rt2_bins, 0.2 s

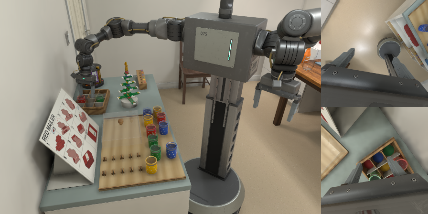R 440 -655 132, 18 4 -98, 28 -96 1, 73. L 408 351 359, 0 0 -100, -19 -98 0, 110. Base. Camera 1196 443 801, -69 -50 -52, -58 81 -1

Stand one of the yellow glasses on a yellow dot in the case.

0 135 167 128 127 131 134 87 128 128 128 128 128 128 0 128 128 128
